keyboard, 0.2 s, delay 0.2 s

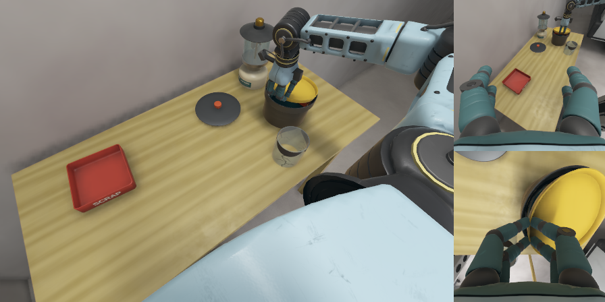R 174 478 516, 12 99 11, 68 -16 72, 0, tips 19 -5 129, 19 8 130, -19 8 131, -19 -5 130. L -399 184 15, 36 47 80, 90 5 -43, 112, tips 19 66 131, 19 -66 131, -19 -66 131, -19 66 131. Base. Head -35 58. Camera 634, 0 85 53, 100 0 0

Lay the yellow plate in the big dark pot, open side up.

R> f1
